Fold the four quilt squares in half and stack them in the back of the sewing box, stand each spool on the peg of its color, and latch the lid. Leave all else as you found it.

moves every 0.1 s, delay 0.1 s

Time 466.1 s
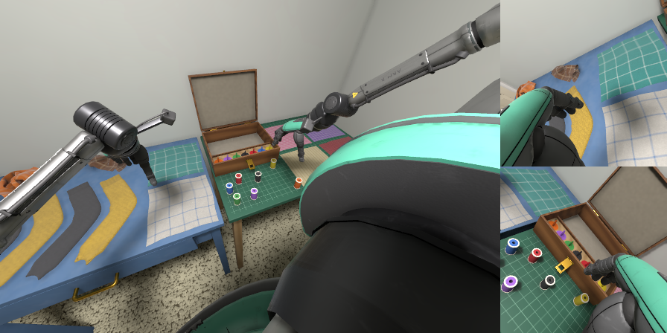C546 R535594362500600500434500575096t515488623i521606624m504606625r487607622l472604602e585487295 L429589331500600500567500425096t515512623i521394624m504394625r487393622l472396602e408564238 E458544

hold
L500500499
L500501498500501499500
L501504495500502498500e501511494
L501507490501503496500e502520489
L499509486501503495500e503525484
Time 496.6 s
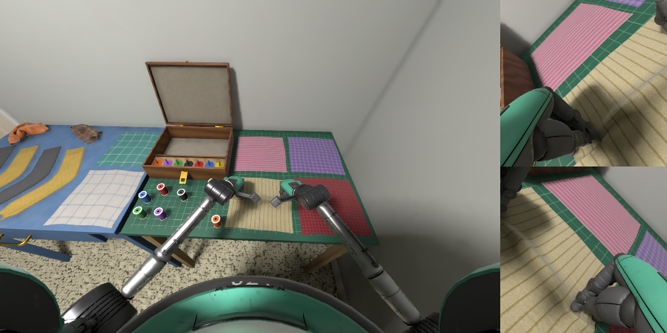C550 R534652331497600500480499598000t510555621i521544623m504561626r488547621l472549609e579604232 L490651335503600500477501403000t514449623i523448626m506449625r488453622l472412610e430606243 E500548

R500495500 L500494501
R500493500 L500492500
R500492500m500487494 L500493499
R500492500 L500493500
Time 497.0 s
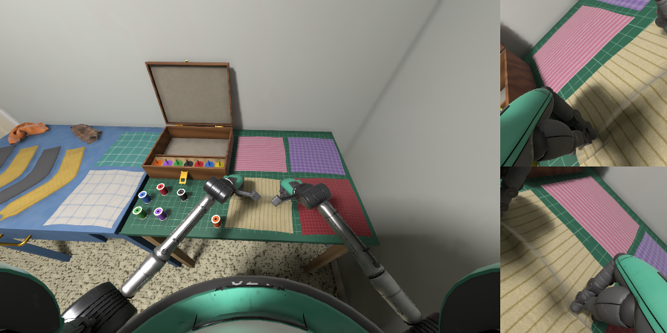C550 R533649330496600500480499598000t510556621i521544623m504562626r488547621l472549609e580604232 L490648335503600501477501403000t514449623i523448626m506449625r488453622l472412610e430606243 E500548

R500492500 L500493500t501505501i498502499m498501500r500496500l500497499
R500493500t506494501i500503501m501496499r500504500l500504500 L500492500t500508501i499501500m498500501
R500493501 L500493500t500507500i500501500m498499501
Rt507505496i500497498m501493497 Lt500501498i500503499m499500500
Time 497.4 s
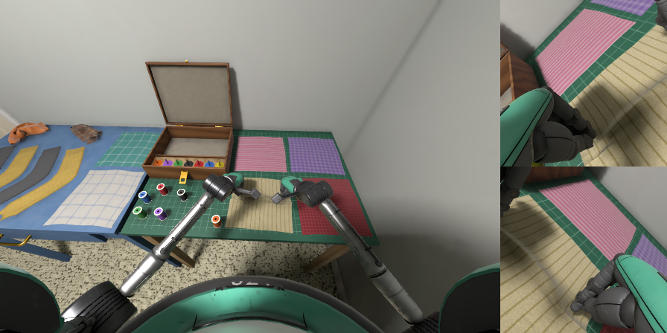C550 R533647331496600500480499598000t510553622i521545624m504561626r488549621l472551609e580604232 L490645335503600501477501403000t514455624i522447626m504449626r488450621l472410609e430606244 E500548

Rt507517491i500492495m500491496 Lt500500499
R500500499t505509496i500498498m500494497 Lt500500499i500501500
Rt503499501i500505502m500497499 Lt501498499
Rt502492504i500508504m500499500
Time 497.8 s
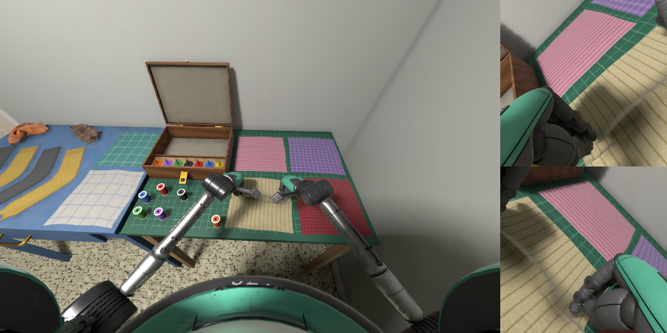C550 R533646331496600500480499598000t512555620i522542621m504560625r488551621l472553609e580604232 L490645335503600500477501403000t513457623i522450626m503449626r488450622l472410609e430606244 E500548

Rt502493503 Lt501496499i500501500m500501500
Rt502491503i502507503m500502500r499504501l499503501 Lt501501500i500498500m500498500r499496501l500499499
Rt500471506i503525506m500513502r499518505l497516503 Lt500521504i501479504m499480504r498481504l501496499
R500500499t501447505i505547505m500536502r499540504l497538499 L500500499t498546502i503457502m497457503r497457503l500491496
R500501499t502444499i501547500m500539500r501549498l499542494 L500501499t501549499i500450498m500455500r499457500l499486494
